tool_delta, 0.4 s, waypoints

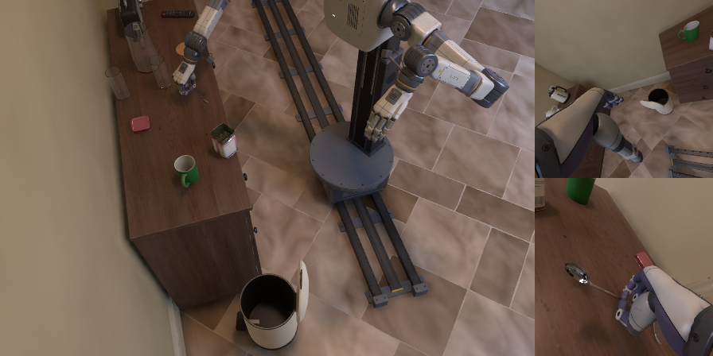R -443 1453 1443, -2 100 -3, -66 -4 -75, 0, tips 18 36 106, 20 48 106, 7 45 63, -10 43 56, -22 41 51. L 269 1116 935, 0 100 0, 76 0 65, 96, tips 15 12 123, 21 -106 124, 4 -106 125, -13 -107 122, -28 -104 102. Base. Camera 2323, -6 83 56, 100 7 0

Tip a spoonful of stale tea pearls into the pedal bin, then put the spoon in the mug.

R499499500500500500500t502514493i503488491m500500500r500500500l501499500 L502501499500500500500 B516534457
